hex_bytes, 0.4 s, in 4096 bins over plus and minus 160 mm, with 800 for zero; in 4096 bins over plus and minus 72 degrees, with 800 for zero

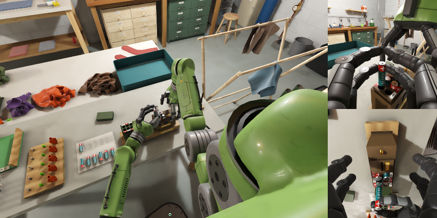R 29 626 487, -19 98 -8, 39 0 -92, 100, tips 18 -58 147, 18 58 147, -18 58 146, -18 -58 146. L -46 588 462, 42 -6 90, 91 0 -42, 1, tips 18 10 144, 18 -7 143, -18 -13 146, -18 13 146. Base. Camera 1620, 0 78 62, 100 0 0

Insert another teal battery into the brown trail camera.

8008008008008008003468008008008008008008008008008008008007AC7F97F8800800800FE6800800800800800800800800800800800800800800800
